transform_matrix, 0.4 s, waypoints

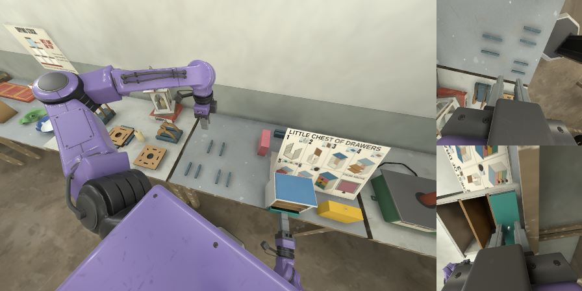R 379 -140 32, 92 38 0, 0 0 -100, 22. L 438 320 327, 1 0 -100, -93 -37 -1, 24. Base. Camera 110 40 771, 48 32 -81, 55 -83 0
right matrix: 0.383 0.003 0.924 0.379 -0.924 -0.001 0.383 -0.140 0.002 -1.000 0.002 0.032; gripper: 0.022
left matrix: 0.367 -0.930 0.007 0.438 -0.930 -0.367 -0.001 0.320 0.003 -0.006 -1.000 0.327; gripper: 0.024
base: 0.000 0.000 0.000

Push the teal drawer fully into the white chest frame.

right matrix: 0.384 0.001 0.923 0.393 -0.923 -0.002 0.384 -0.134 0.002 -1.000 0.000 0.032
left matrix: 0.367 -0.930 0.007 0.438 -0.930 -0.367 -0.001 0.319 0.003 -0.006 -1.000 0.327
